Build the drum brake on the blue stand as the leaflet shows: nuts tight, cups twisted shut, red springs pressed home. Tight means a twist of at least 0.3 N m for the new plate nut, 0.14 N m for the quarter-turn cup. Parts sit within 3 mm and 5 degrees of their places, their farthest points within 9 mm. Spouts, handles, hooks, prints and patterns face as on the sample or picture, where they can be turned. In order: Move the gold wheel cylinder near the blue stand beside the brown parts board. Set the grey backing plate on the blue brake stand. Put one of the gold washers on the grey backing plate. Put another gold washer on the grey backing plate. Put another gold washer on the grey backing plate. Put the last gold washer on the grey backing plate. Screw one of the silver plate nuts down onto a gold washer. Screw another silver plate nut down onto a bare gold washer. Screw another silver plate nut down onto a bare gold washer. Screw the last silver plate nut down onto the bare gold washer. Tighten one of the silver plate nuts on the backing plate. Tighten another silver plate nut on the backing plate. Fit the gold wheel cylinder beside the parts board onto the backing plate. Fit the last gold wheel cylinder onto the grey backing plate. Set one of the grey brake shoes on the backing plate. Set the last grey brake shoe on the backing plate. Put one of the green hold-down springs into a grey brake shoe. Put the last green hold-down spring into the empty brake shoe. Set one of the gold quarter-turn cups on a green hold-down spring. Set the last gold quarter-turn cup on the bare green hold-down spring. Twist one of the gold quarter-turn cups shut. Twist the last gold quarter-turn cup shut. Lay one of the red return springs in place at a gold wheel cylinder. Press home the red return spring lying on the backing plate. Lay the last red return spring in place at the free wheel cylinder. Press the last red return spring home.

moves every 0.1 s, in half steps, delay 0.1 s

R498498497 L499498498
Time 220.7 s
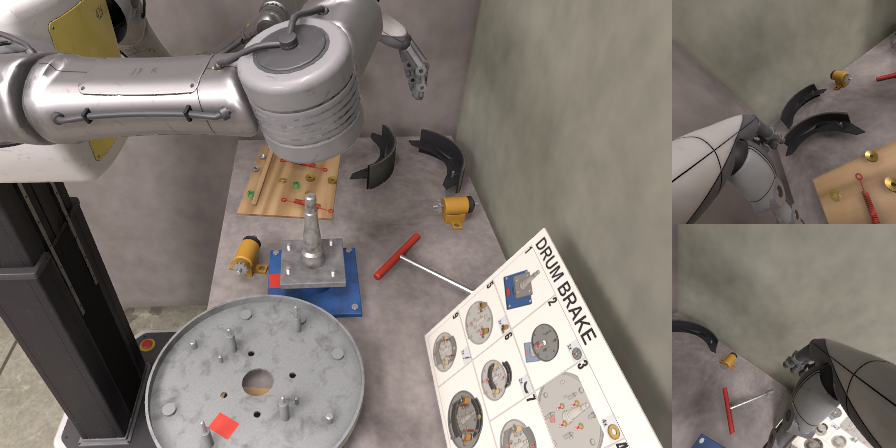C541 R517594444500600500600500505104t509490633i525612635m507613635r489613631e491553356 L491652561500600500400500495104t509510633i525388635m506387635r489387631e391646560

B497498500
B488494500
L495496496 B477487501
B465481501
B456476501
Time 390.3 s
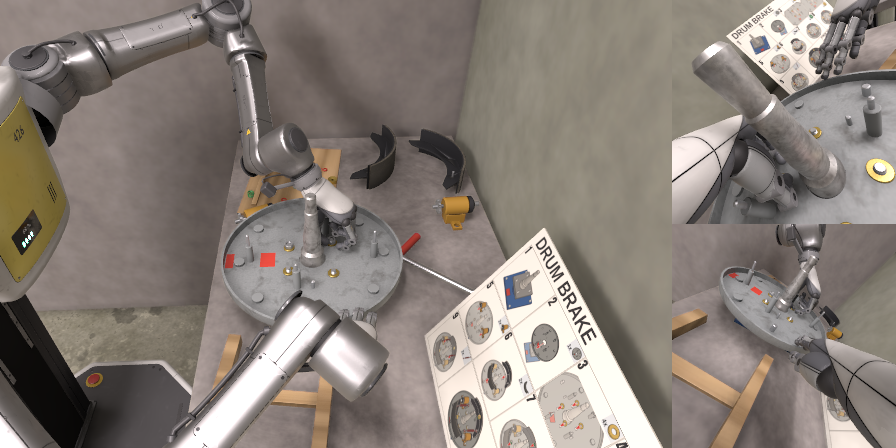C541 R504682364500600501513499599039t531605601i529655605m505665611r481656605e433652294 L497681443500600500407500537006t517465622i518432624m507453580r489457571e439592525

L480502524
Rm500500499 L476502473i500501500
L497500458
L515498467i501506499e523498471
Rm500499501 L527496507i500503499e507492490
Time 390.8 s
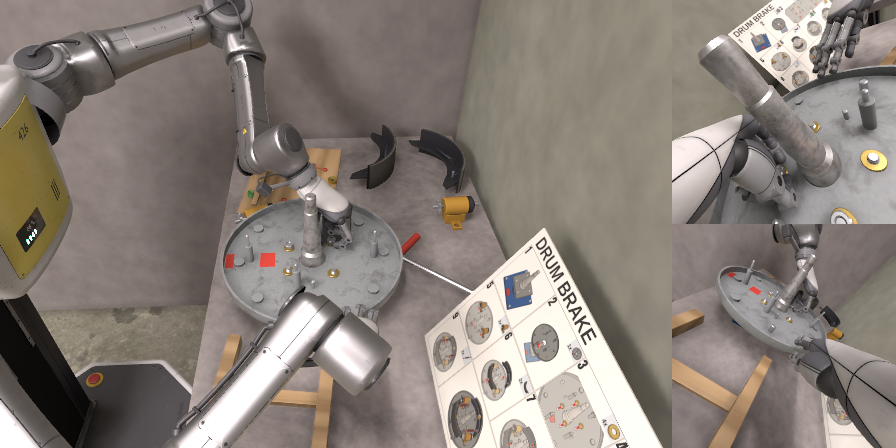C541 R505682366500600501512499599039t531605601i529655605m505666609r481656605e433652295 L498682441500600500407500536007t517466623i518433624m507453580r489457571e440592524

Rm500499502 L522498541i500501500
Rm500500501 L502500553i500499500
L488500555
L491502546
hold
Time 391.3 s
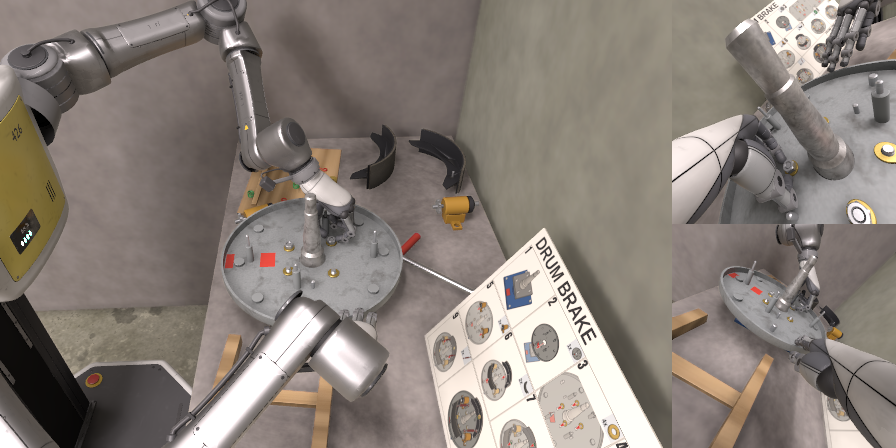C541 R505682366500600501512499599040t531605601i529655605m505666610r481656605e433652295 L497681448500600499407500536004t518462622i518431624m507453580r489457571e436591529

Rm500500499 L491502501
Lt499506501i500502500
Rm500499501 L492502499t499507501
L484502477i500502499
L477502458t499508501
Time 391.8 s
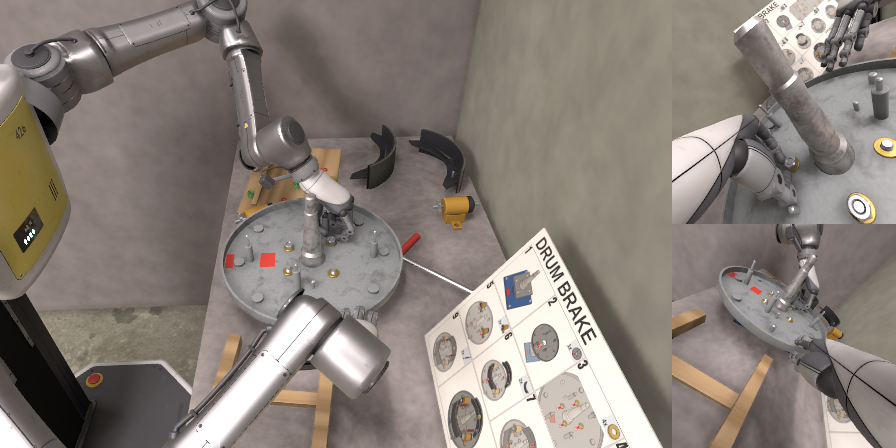C541 R505682366500600501512499599040t531605601i529655605m505666609r481656605e433652295 L496681446500600500407500536009t517466622i517428625m507453580r489457571e436591528

L485502456t498510501i500502498
Rm500499501 L500498476t499503500
L512496503t500499499i500500499
Rm500499502 L514498522i500499500e497490502
L509500523t500498500e495492504
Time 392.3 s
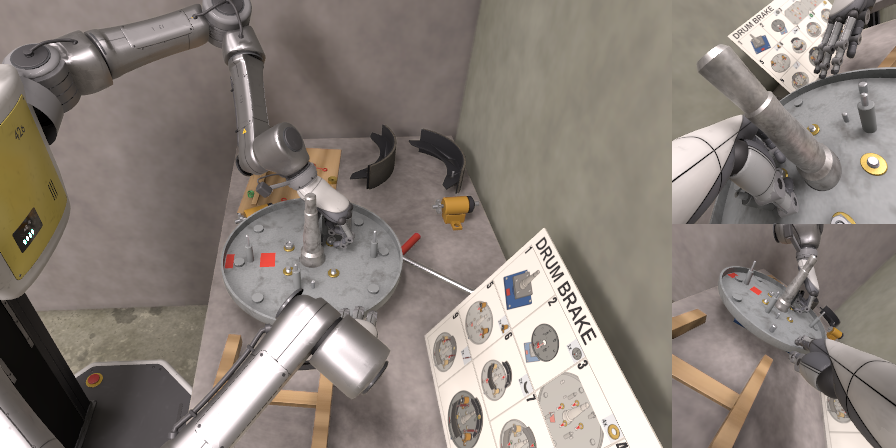C541 R505682366500600501512499599040t531605601i529655605m505666610r481656605e433652295 L498681445500600500407500536011t516469622i518431623m507453580r489457571e438592526

Le498498501
Rm500500499
Rm500499501
Rm500500499 L497498500
Rm500498502
hold
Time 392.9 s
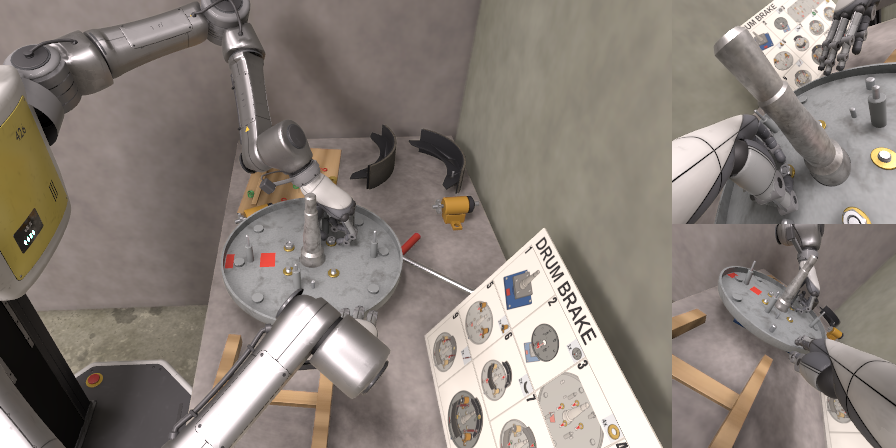C541 R505682366500600501512499599039t531605601i529655605m505666610r481656605e433652295 L498681445500600500407500536011t517469622i518430623m507453580r489457571e438591526

hold
L499498498510496510500
L499496498517494517500t500498500i500501501
L499498496515496514500i500501500
L499502498t501490497i502509496m500500498r500499498
Lt500497500i500503500m499500500r501500500
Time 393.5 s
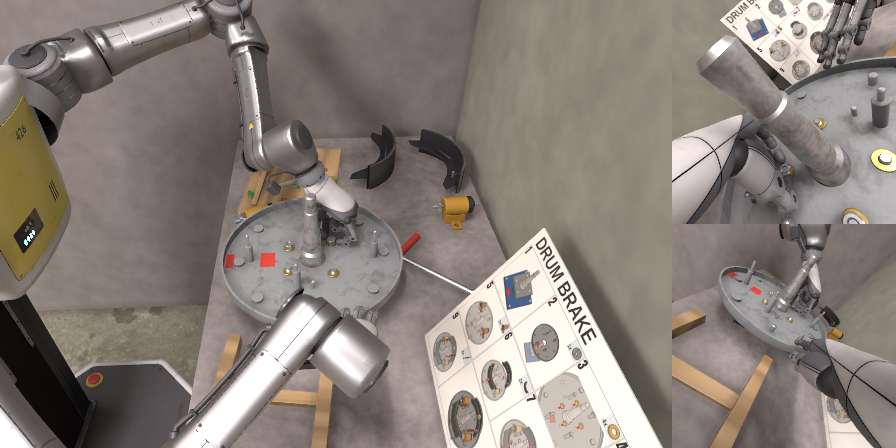C541 R505682366500600501512499599039t531605601i529655605m505666610r481656605e433652295 L498682445491599508406489533006t517466622i519433623m507453580r489457570e442585520

Lt500501500i500503501r500500501
Lt501492498i501506498m500500499r500500501
Lt502478491i504519489m501500497r500500497
Lt502481493i503516491m501500496
L497502500t502480492i503517491m500500497r500500497
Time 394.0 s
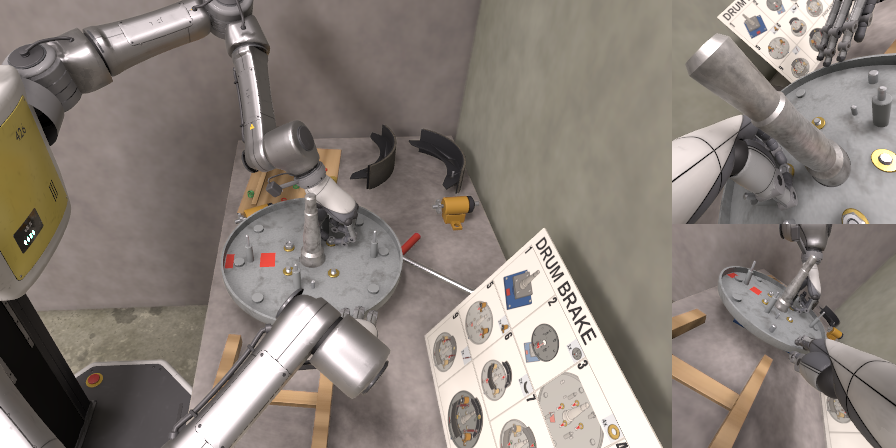C541 R505682366500600501512499599039t531605601i529655605m505665610r481656605e433652295 L498682445491599508406489533003t517464622i519436622m507453577r489457569e442585520

L497516500t502479492i504518491m500500497r500500497
L497530500502502499500t502479492i504519490m500500497r500500497
L496532501500510500500t502477491m500500497r500499497
L496530501500518503500t503476491
L496528501500524503500t503475491m500499498r500499498
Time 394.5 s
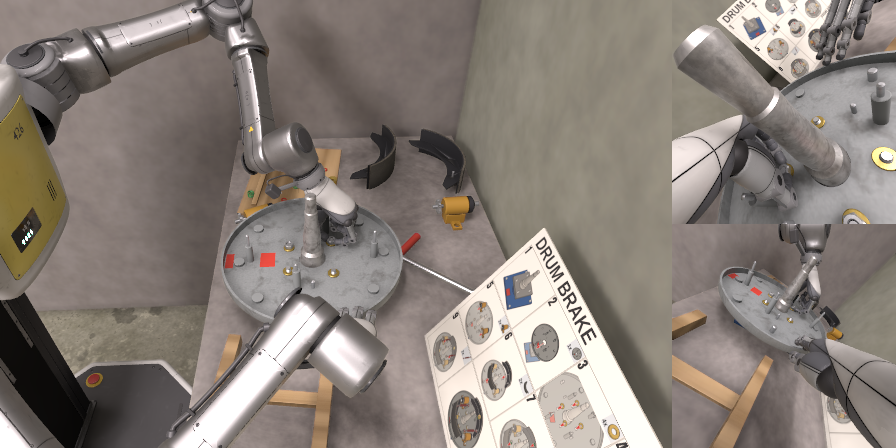C541 R504682366501600501512499599039t531605601i529655605m504665611r481656605e433652295 L498682445493599508408491539004t517465621i519437620m507453572r489456564e442587520

Rm501500501 L496528501501526502500t503474490i504519491r500499499
L494528502501526502500t503473490i504520491r500499499
L495526504502526503500t503473490i504520490m500500499
Rm500500499 L497526502502526503500t503472490i504521490e506496491
Rm500499500 L497526502501524502500t503471489i504522489r500500499e508496487
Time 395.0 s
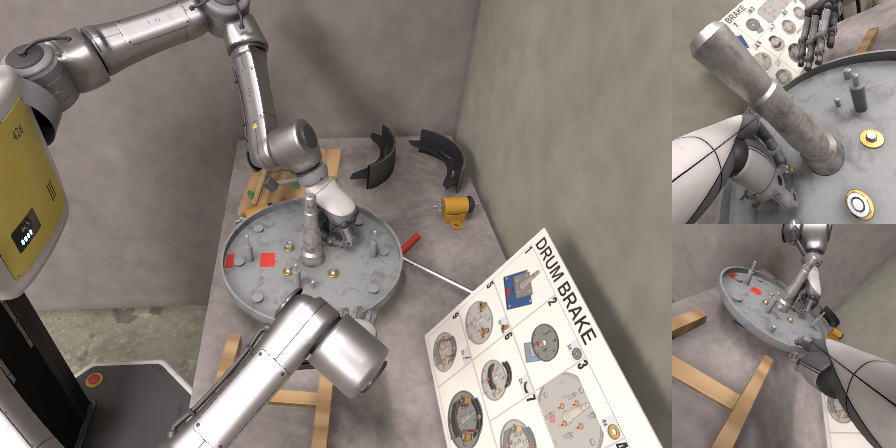C541 R504682366500600501512499599039t531605601i529655605m505666611r481656605e433652295 L498682445495599510418490557005t517466621i519437620m507452570r489455563e441584520

Rm500499501 L495526504501518502500t503470488m500500499e505504494
Rm500501498 Lt504469488i505523488e506516495
Lt504469487i505524487
Rm499501497 Lt504468487r500499499
Lt504467486i505524486
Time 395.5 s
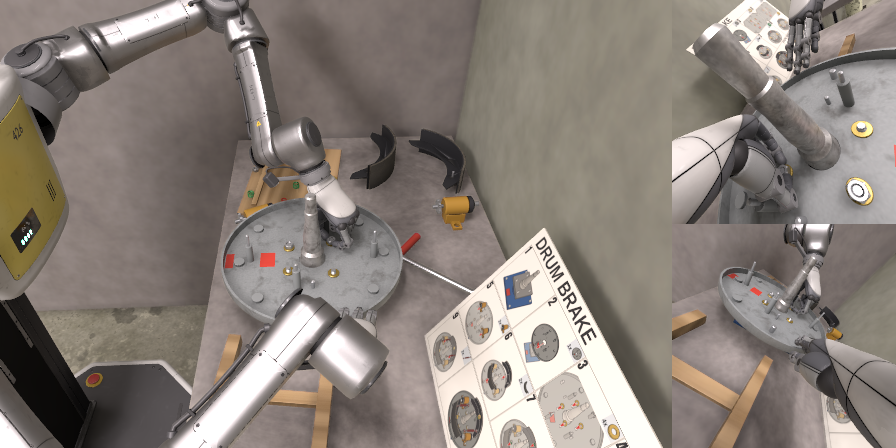C541 R504682366501600501512499599039t531605601i529655605m505665612r481656605e433652295 L498682444496599510423490563005t517466621i519437621m507452569r489455562e441582519

Rm499502497 Lt504467486i505525486m500499499
Rm499502496 Lt504466485i505526485
Rm499502496 Lt504465485
Rm500502495 Lt504465484i505527484
Rm500503494 Lt504464484m500500499r500500499
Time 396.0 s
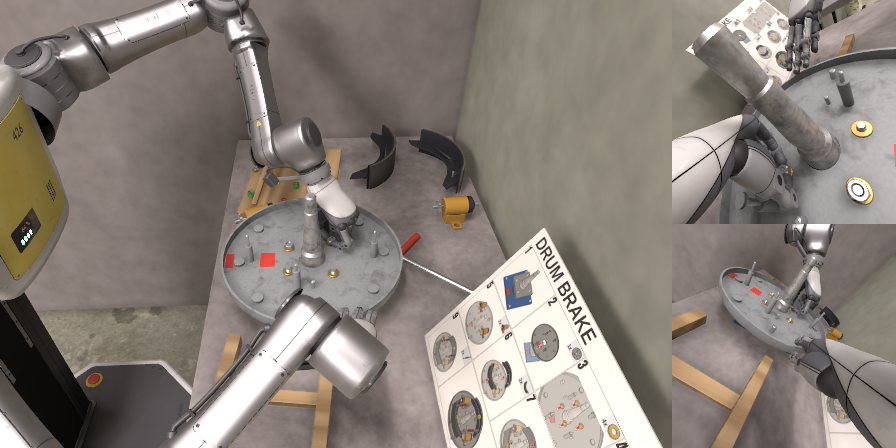C541 R504682366501600501512499599039t531605601i529655605m505665611r481656605e433652295 L498682444496599510423490563006t517466621i519437621m507451569r489454561e441582519

Rm500503493 L496524505t503472489i504521488
Rm500500501 L496510505t501490497i501508497m499500500r499500500
Rm500499503 L496496505t500501500i500500501m500500501r500500501
Rm500497505 L498494504i500499500
L497494502t500501500
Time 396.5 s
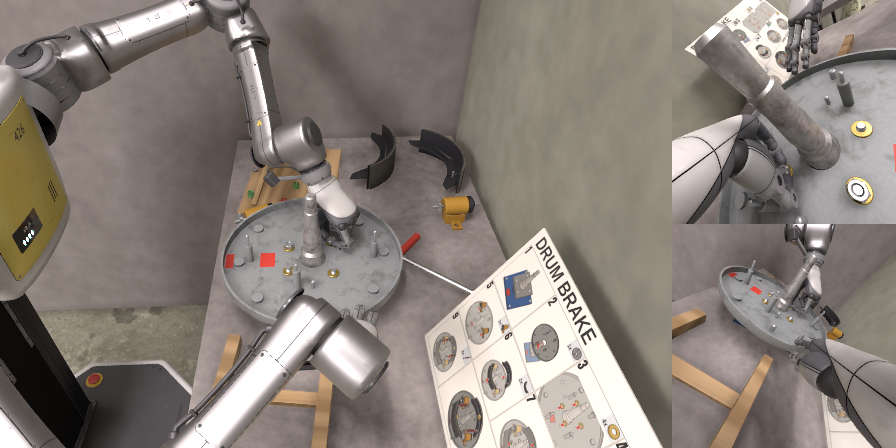C541 R505683366500600501512499599040t531605601i529655605m505667608r481656605e433652295 L498682445495599511423489563007t517467621i519436621m507451568r489454561e441581519

Lt500501500
Rm500499502 L497494502
Rm500499501
L497494500
Rm500500499
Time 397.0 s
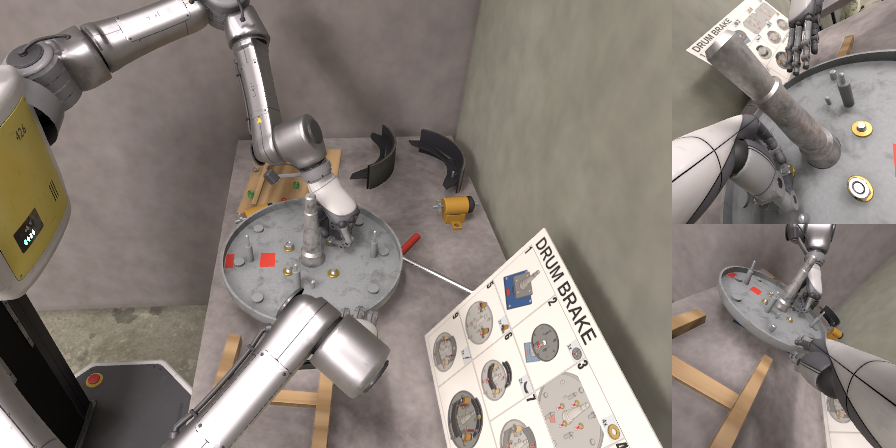C541 R505682366500600501512499599039t531605601i529655605m505666610r481656605e433652295 L498681445495599511423489563009t517468621i519434621m507451569r489454561e441580519

Rm500499501 Li500502499
L497500502
Rm500500501 Lt500499500
hold
Li501502500
Rm500501499 L498500501500496500500t500500501i499496503m499502511r500503510
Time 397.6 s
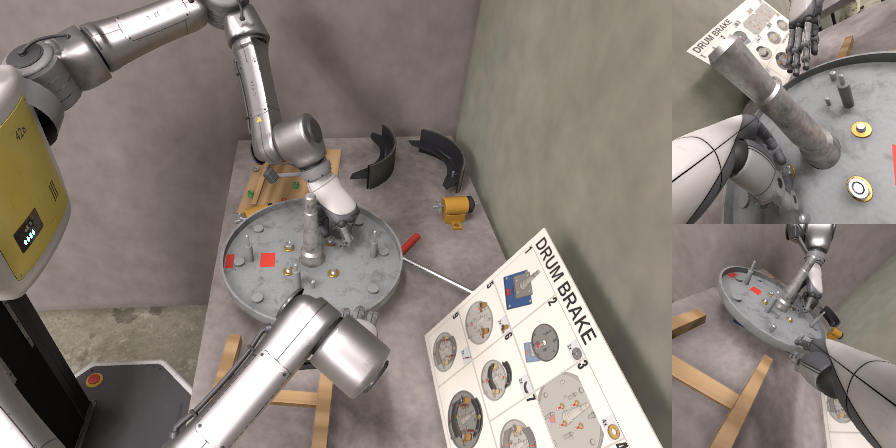C541 R505682366500600501512499599040t531605601i529655605m505666610r481656605e433652295 L498681445495599511423489563008t517468621i519435621m507451569r489454561e441580520

L498500501500478500500i499495503m500501509r500502508
Rm501500500 L498500501500462500500m500501509r500502508e506518498
Rm500500499 L498502501499470498500i499500500
L497504500t500494499i501507498m500500501r500500501
Rm500499501 L497504500500498500500t500499500i500501500m500500501
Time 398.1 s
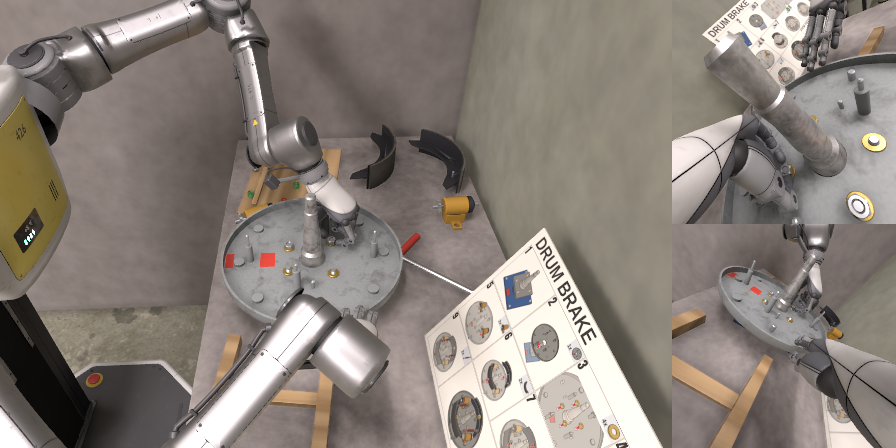C541 R505682366500600501512499599040t531605601i529655605m505667609r481656605e433652295 L498681445493599509412490547009t517468622i518431623m507453580r489457571e441583520

L497500500t500496500i500503500
Lt501493498i501506498m499500500
Rm500499501 Lt502480492i504519490m500500497r500500497
Lt503469485i506529481m500500496
Rm500499501 L497502500t504469484i506530479r500500497
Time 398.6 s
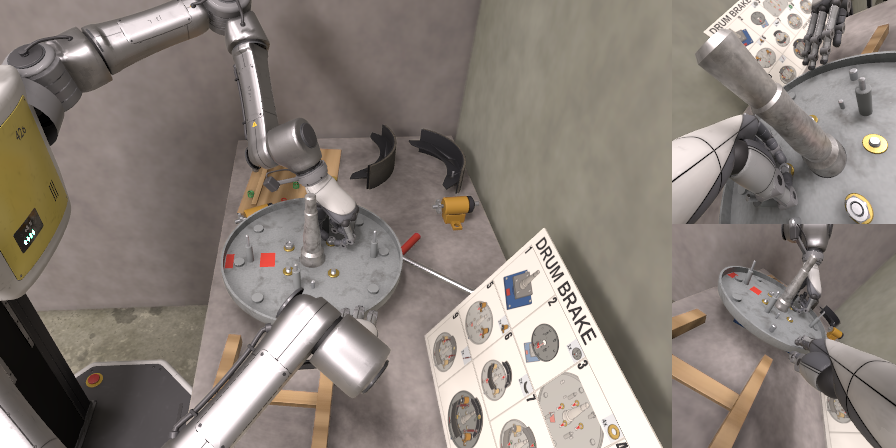C541 R505682366500600501512499599040t531605601i529655605m505666609r481656605e433652295 L498682445493599509412489547002t517463622i521436622m507453578r489456569e441583520

Rm500499501 L497518500t504467483i505529480m500500497r500500497
L497534500t504467483m500500497r500500497
L497536500500506500500t504467483i506529481m500500497r500500497
L497534502501514502500t504466484i506528483m500500497r500499497
L497534502502518503500t504466484m500500497r500499497
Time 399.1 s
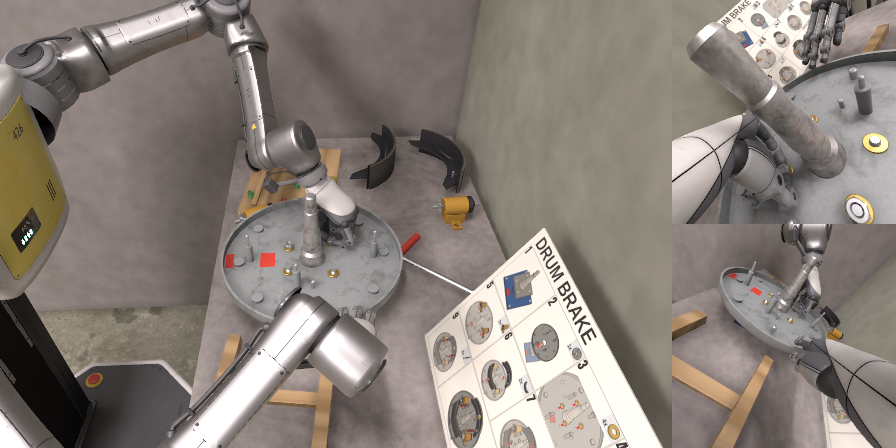C541 R504682366501600501512499599039t531605601i529655605m505665610r481656605e433652295 L498682445495599509414491549004t517465621i519436620m507453573r489456564e441585520

L497532502502520503500t504466485m500500497r500499497
L497532502502520503500t504466485m500500497r500499498
L497532502501518502500t504465485m500499498
L498532504501512502500t504465485m500499498r500499499
L498532504501508502500t504465485m500499499
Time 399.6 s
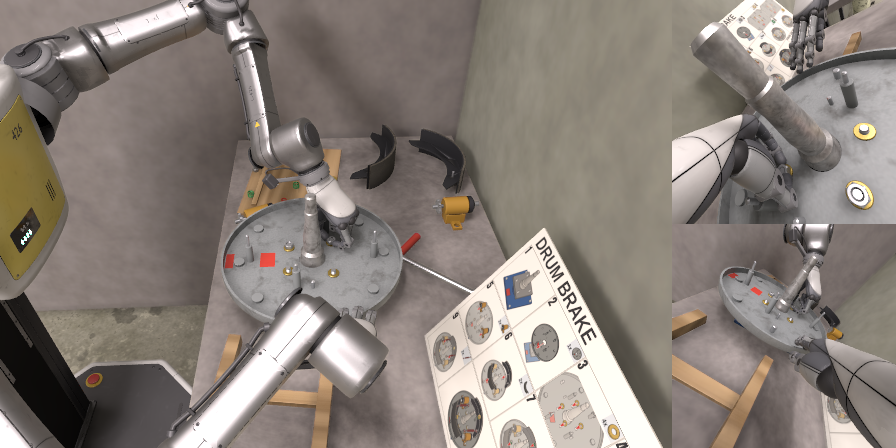C541 R504682366500600501512499599039t531605601i529655605m505666610r481656605e433652295 L498682444496599510421491561005t517466621i519437620m507453569r489454561e441583520

Lt504465485m500499499
Lt504465485
Lt504465485i506527484
Lt504465485
Lt504465485
Lt504465485
Lt504465485
Lt504465485
L496528505t503473490i504521489
L496512505t501490498i502508497
L496496505t500501500i500501500
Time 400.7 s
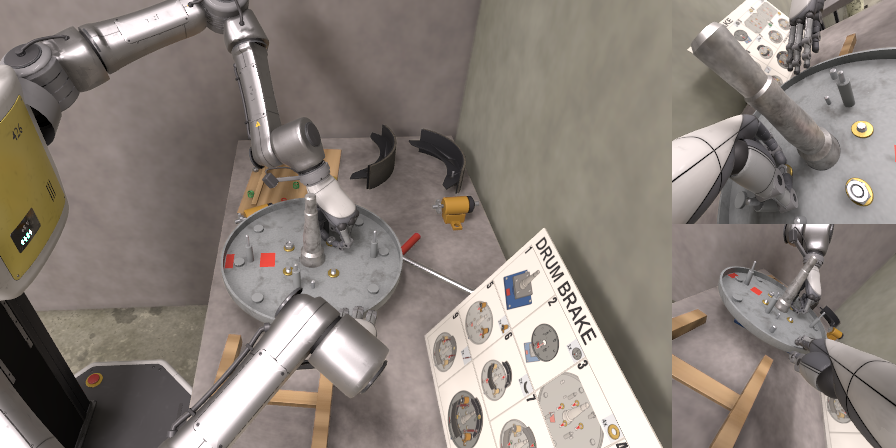C541 R505682366500600501512499599039t531605601i529655605m505666610r481656605e433652295 L498682444496599510422490562006t517466621i520437620m507451568r489454560e441582520

L497492502i500499500
hold
hold
Rm499499501 L497494502i500501500e505490489
Li500502499e505490489
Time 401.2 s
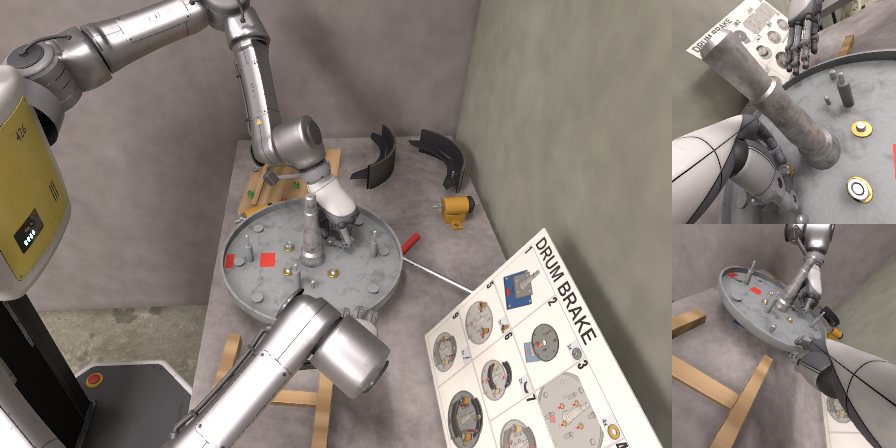C541 R505682366500600501512499599039t531605601i529655605m505666610r481656605e433652295 L498681445495599511423490563008t517467621i519434621m507451568r489454560e441580519

L498494501t500499500i500503499
hold
Li500503499
Rm500500501 Lt500499500
hold
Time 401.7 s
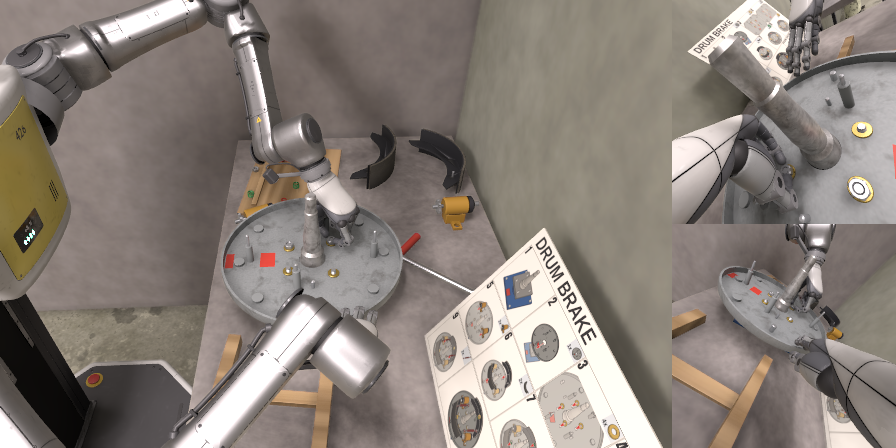C541 R505682366500600501512499599039t531605601i529655605m505666610r481656605e433652295 L498681445495599511423490563007t517466621i519436621m507451568r489454560e441579519

hold
Rm500497503 L496500501500482500500t500498500i500503499
Rm500496504 L497500502500466500500t500501502i499497503m500501512r500503511
Rm500498502 L497504502500472500500t499502501i499496503
Rm500500499 L498506501t500498500i500501501m500501508r500501507
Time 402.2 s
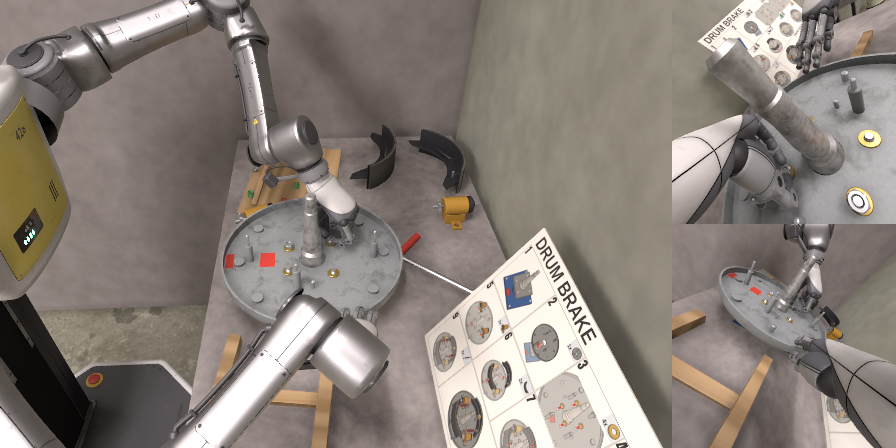C541 R505682366500600501512499599039t531605601i529655605m504665611r481656605e433652295 L497681445494599510414490550008t517467622i518433623m507453578r489457570e441582520

L497504500t500495499i501505499m500500501r500499500
Lt500494499i501506498m500500498
Lt500494499i501506498r500500498
Rm500499502 L497502500t500494498i501507497m500500498
L498520501t500493498i501508497r500500498
L498536501t500492498i501509497m500500499
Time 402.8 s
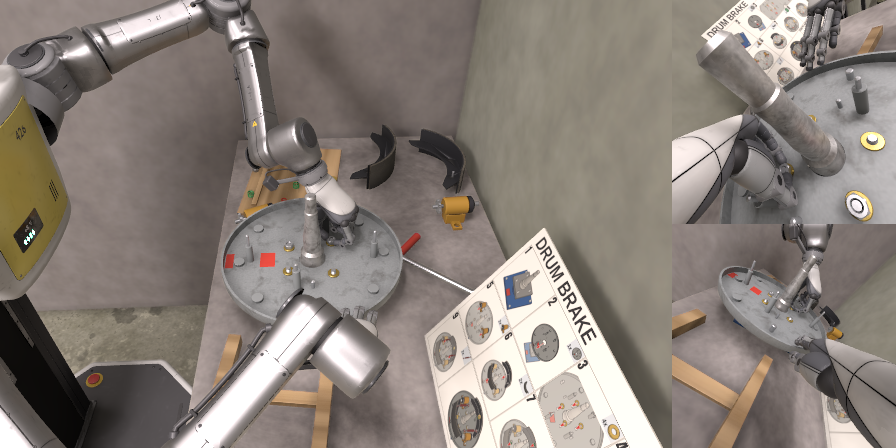C541 R505682366500600501512499599039t531605601i529655605m505666610r481656605e433652295 L498682445494599510414490550004t517464622i519435622m507453576r489456568e441584520

L496536501501504502500t501491498m500500499
L494532502500508503500t500493499i500504500
Rm500500499 L495532504501512504500t500494500i500502501
L494532505502512503500
L494530505501512502500
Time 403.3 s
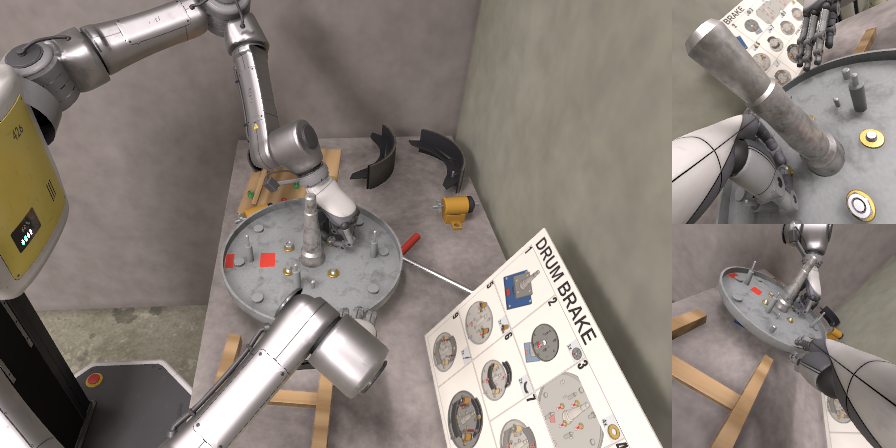C541 R504682366500600501512499599039t531605601i529655605m505665610r481656605e433652295 L498683444495599510417490555007t517468620i519437620m507453575r489456567e442584519

Rm500499501 L494530505501510502500m500500501r500500501
Rm500500501 L495530506501510502500
L495528506501510502500
L495528506501508502500t500492501i500504501
Lt501491501i501505501
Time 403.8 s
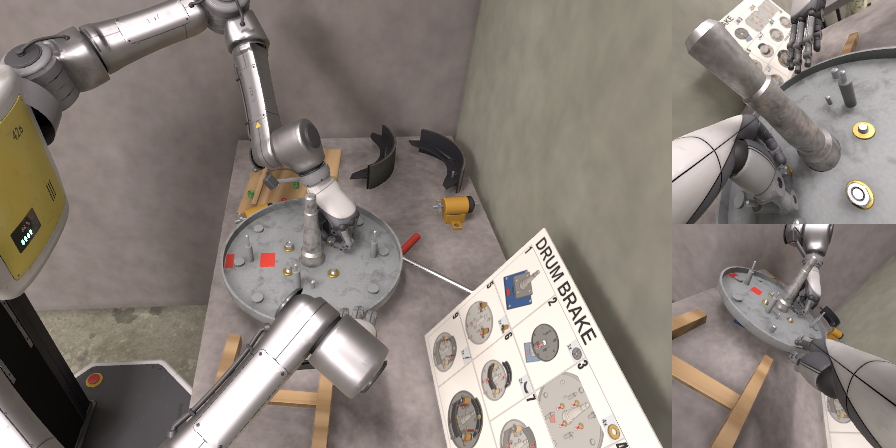C541 R504682366500600501512499599039t531605601i529655605m505666610r481656605e433652295 L498683444496599510422491562007t517467620i519436621m507453576r489456568e442583519

Lt501491500i501506500
Lt501490500i501507500m500500499r500500499
Lt501489500i501508499
Lt501488500
Lt501487499i501509498
Lt501487499m500500499r500500499
L496526505t501490499i501508498
L495510506t500497500i500503500m499500500r500499500
L495494506t500501500i500500501m500500501r500500501
L496492505t500501500i500501500
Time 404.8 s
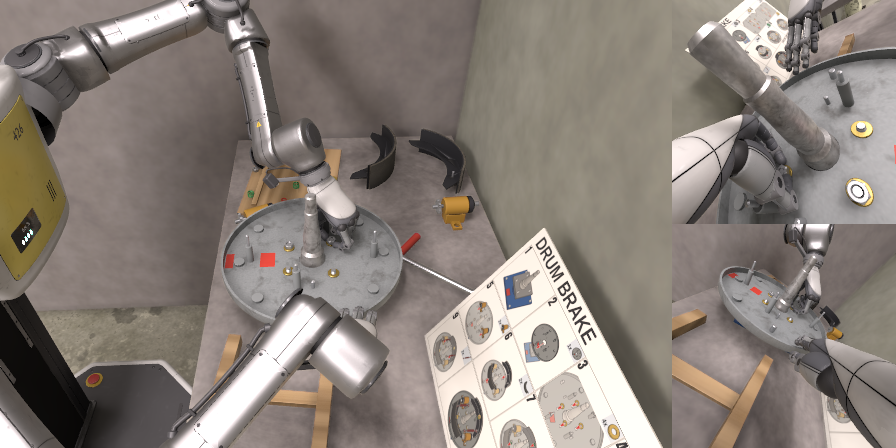C541 R505682366500600501512499599040t531605601i529655605m505666610r481656605e433652295 L498682444495599510423490563007t517467620i519436622m507453575r489455567e441581519

Rm499499500 L496492505i500501499e501486492
L497494502500500500500e505490489
Rm499499500 Lt500499500
L497496500
L496496501
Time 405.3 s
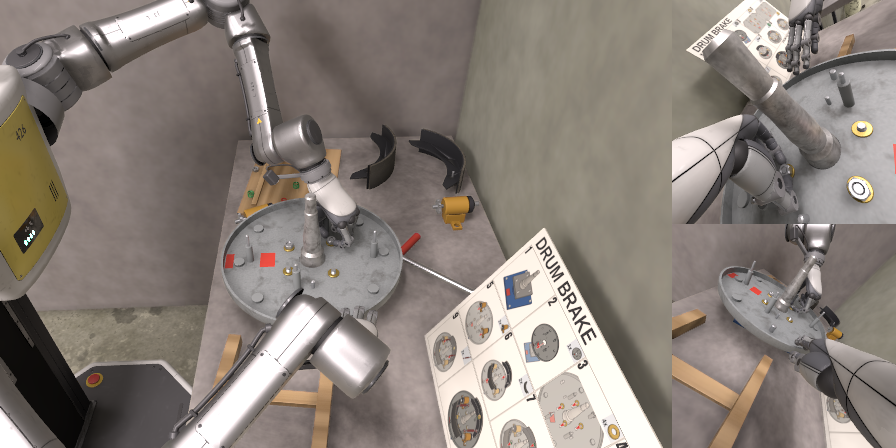C541 R505682366500600501512499599039t531605601i529655605m504665609r481656605e433652295 L498681445495599511423489563008t517468620i519435622m507453575r489456567e441579519

Rm500499502 Li500503499
hold
Rm501499502 Lt500499500
Rm501500501 L498498501t501498499i501503498
Rm501500500 Lt500498500i501504498
Lt500499500
